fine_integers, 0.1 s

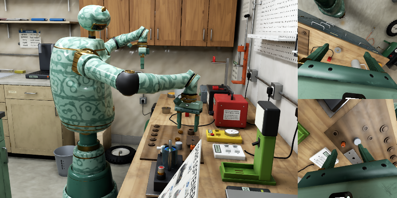R 497 -341 127, -1 0 -100, -86 52 1, 66. L 309 341 310, 0 0 -100, 0 100 0, 110. Base. Camera 276 -1489 542, 4 97 -24, 100 -4 1
49749,-34123,12721,15428,-27287,-62,6592,30925,34071,30981,15,-31409,-24,11000,0,0,0

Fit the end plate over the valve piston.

52010,-29264,11319,17184,-26246,-21,6742,30912,34088,30971,16,-31410,-9,11000,2,-19,-2
